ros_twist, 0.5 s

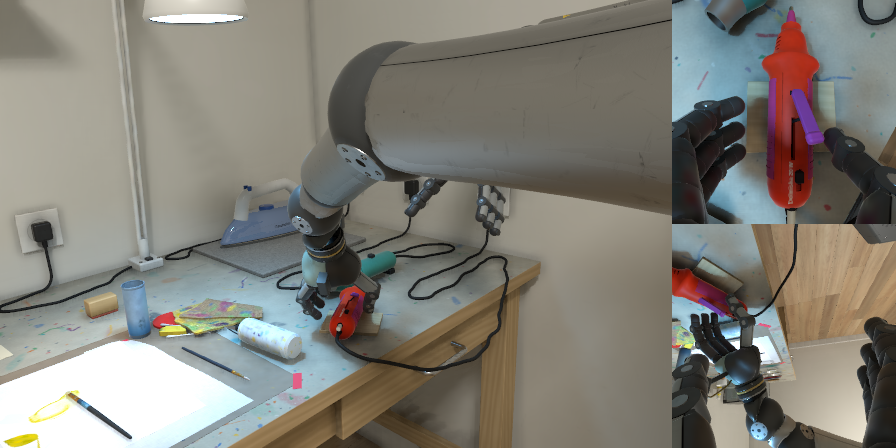R 623 -238 203, 0 63 -78, -100 6 4, 126, tips 0 -76 145, 23 74 147, 0 74 147, -23 74 147. L 755 -122 50, 27 -46 -85, -87 -49 -1, 67, tips 0 43 145, 23 -41 147, 0 -41 146, -23 -41 146. Camera 165 460 420, 69 -67 -27, -70 -71 -4

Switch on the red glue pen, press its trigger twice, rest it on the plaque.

right_twist: {linear: {x: 0.000, y: 0.000, z: 0.000}, angular: {x: 0.00, y: 0.00, z: 0.00}}
right_gripper: {position: 0.126}
right_thumb: {thumb_x: 0.000, thumb_y: 0.000, thumb_z: 0.000}
right_index: {index_x: 0.000, index_y: 0.000, index_z: 0.000}
right_middle: {middle_x: 0.000, middle_y: 0.000, middle_z: 0.000}
right_ring: {ring_x: 0.000, ring_y: 0.000, ring_z: 0.000}
left_twist: {linear: {x: -0.026, y: 0.047, z: 0.106}, angular: {x: 0.00, y: -0.01, z: -0.01}}
left_gripper: {position: 0.067}
left_thumb: {thumb_x: 0.000, thumb_y: 0.000, thumb_z: 0.000}
left_index: {index_x: 0.000, index_y: 0.000, index_z: 0.000}
left_middle: {middle_x: 0.000, middle_y: 0.000, middle_z: 0.000}
left_ring: {ring_x: 0.000, ring_y: 0.000, ring_z: 0.000}
